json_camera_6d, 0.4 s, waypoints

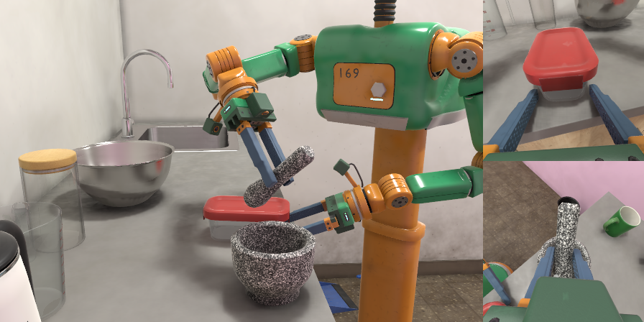R 56 26 664, 38 85 -37, -73 3 -68, 27. L 83 137 871, -92 34 20, 11 -26 96, 80. Camera 378, -1 -97 -26
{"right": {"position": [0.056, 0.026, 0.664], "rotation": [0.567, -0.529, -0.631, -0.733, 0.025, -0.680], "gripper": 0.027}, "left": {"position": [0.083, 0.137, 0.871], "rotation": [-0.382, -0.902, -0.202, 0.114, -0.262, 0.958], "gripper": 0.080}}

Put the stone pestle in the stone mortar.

{"right": {"position": [0.062, 0.052, 0.629], "rotation": [0.449, -0.664, -0.598, -0.795, 0.007, -0.606], "gripper": 0.000}, "left": {"position": [0.113, 0.118, 0.838], "rotation": [-0.380, -0.903, -0.202, 0.114, -0.262, 0.958], "gripper": 0.080}}
